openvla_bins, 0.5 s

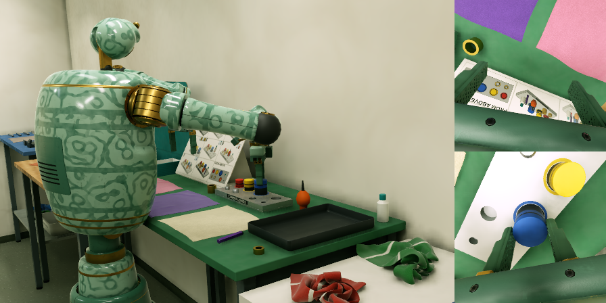R 114 95 1797, 6 98 18, 18 -19 96, 43. L -167 -7 2004, 6 98 17, -69 -8 72, 110. Base. Camera 1336, -5 -98 -17

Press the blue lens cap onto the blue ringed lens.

128 121 127 128 128 129 134 128 128 128 128 128 128 255 128 128 128
